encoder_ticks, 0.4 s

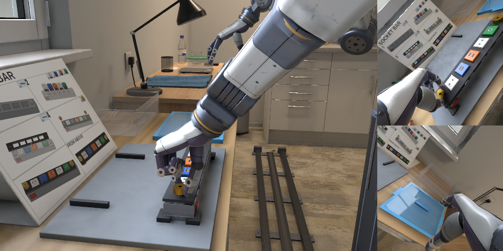R joints -35 23 39 135 46 -75 -8, 309 -410 236, 0 0 -100, 100 0 0, 96, tips 15 -12 123, 21 106 124, 4 106 125, -13 107 122, -28 104 102. L joints 33 64 -91 116 -4 -40 75, 368 233 75, 1 2 -100, -93 36 0, 5, tips 6 -31 124, 25 -57 125, 7 -44 70, -10 -42 62, -22 -41 56. Torso joints 849. Base. Camera 275 823 368, 13 -95 -28, -99 -14 0
1651,2309,2494,3587,2571,1196,1958,96,15,-12,123,21,106,124,4,106,125,-13,107,122,-28,104,102,2426,2776,1017,3369,2001,1588,2901,5,6,-31,124,25,-57,125,7,-44,70,-10,-42,62,-22,-41,56,849,0,0,2048

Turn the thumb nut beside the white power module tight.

1652,2309,2493,3587,2571,1196,1958,96,15,-12,123,21,106,124,4,106,125,-13,107,122,-28,104,102,2427,2775,1018,3366,2002,1589,2899,5,-1,-31,124,32,-60,125,6,-44,69,-10,-42,61,-21,-41,56,849,0,0,2048
